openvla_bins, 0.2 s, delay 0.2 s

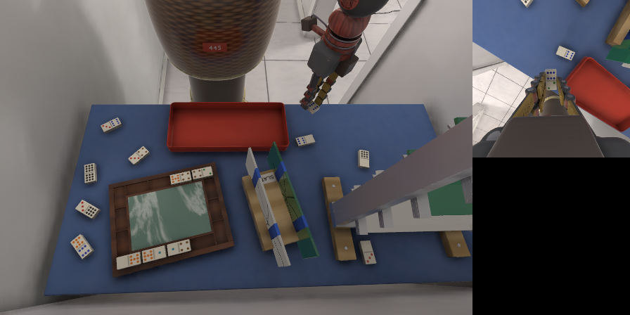R 192 -149 643, -3 42 91, -78 56 -28, 24. Base. Camera 1374, 4 -41 -91

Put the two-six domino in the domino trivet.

104 139 102 127 133 137 28 128 128 128
